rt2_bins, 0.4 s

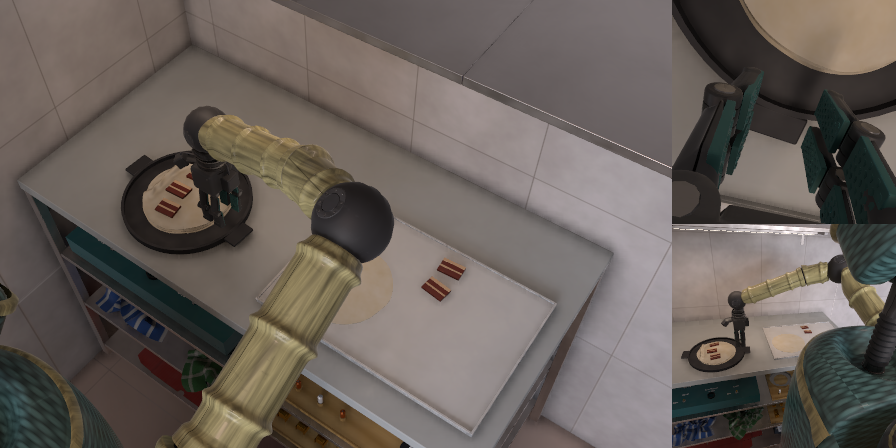R 714 190 79, 0 0 -100, 100 -3 0, 42. Camera -17 -600 1340, 51 35 -78, 55 -83 -1

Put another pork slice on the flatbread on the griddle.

0 147 52 128 128 127 122 160
